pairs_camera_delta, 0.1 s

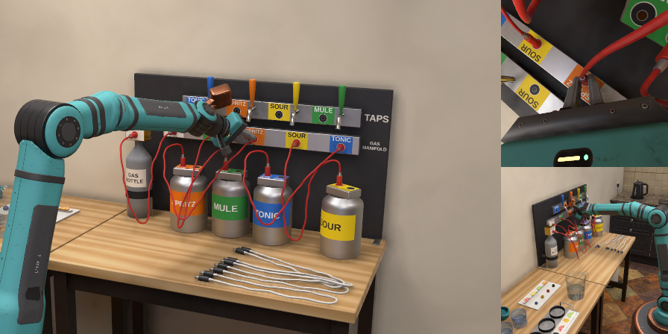R -5 -88 2073, 65 23 72, -66 65 38, 14. Camera 1493, 3 -97 -24

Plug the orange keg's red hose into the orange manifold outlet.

position x=+6 y=-1 z=+15 rotation rx=+1.7 ry=-1.7 rz=-1.2 grip=-14
